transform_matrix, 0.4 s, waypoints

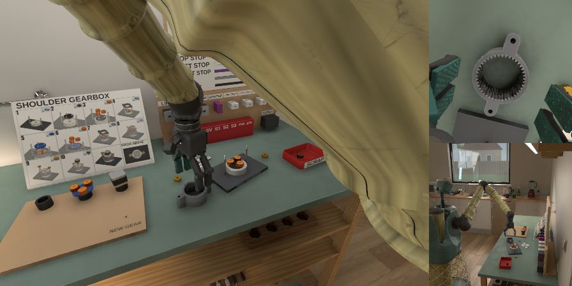R 323 -641 907, 0 0 -100, 42 -91 0, 92. Camera 365 -162 1263, -20 -86 -47, -97 24 -3
matrix: 0.906 0.424 0.002 0.323 0.424 -0.906 0.003 -0.641 0.003 -0.002 -1.000 0.907; gripper: 0.092

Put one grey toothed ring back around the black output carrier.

matrix: 0.906 0.424 0.002 0.323 0.424 -0.906 0.003 -0.640 0.003 -0.002 -1.000 0.858
